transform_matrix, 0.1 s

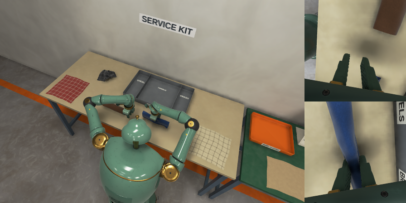R 526 2 81, 23 -1 -97, 97 -3 23, 17. L 455 207 88, 1 1 -100, 100 -4 1, 22. Base. Camera -241 -193 1287, 59 18 -78, 37 -93 7
right matrix: 0.027 0.974 0.226 0.526 1.000 -0.026 -0.006 0.002 0.000 0.226 -0.974 0.081; gripper: 0.017
left matrix: 0.036 0.999 0.008 0.455 0.999 -0.037 0.008 0.207 0.008 0.007 -1.000 0.088; gripper: 0.022
base: 0.000 0.000 0.000

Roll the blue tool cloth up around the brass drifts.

right matrix: 0.029 0.979 0.201 0.511 1.000 -0.029 0.000 0.002 0.006 0.201 -0.980 0.069; gripper: 0.008
left matrix: 0.037 0.999 0.008 0.455 0.999 -0.037 0.008 0.207 0.009 0.008 -1.000 0.089
